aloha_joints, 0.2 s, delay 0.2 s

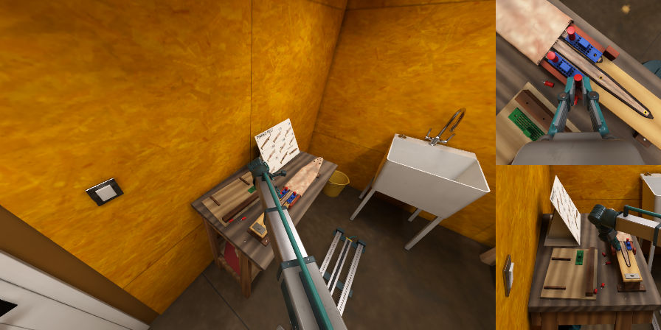R joints -52 91 154 154 -33 -97 99, 604 506 96, 35 -43 -83, -77 -64 1, 11. Torso joints 646. Base. Camera 20 226 788, 60 51 -62, 65 -76 0
[-0.905, 1.583, 0.154, 0.154, -0.576, -1.701, 1.733, 0.12, 0.646, 0.000, 0.000, 0.000]

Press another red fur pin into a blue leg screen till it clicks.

[-0.898, 1.580, 0.154, 0.154, -0.548, -1.697, 1.727, 0.00, 0.646, 0.000, 0.000, 0.000]
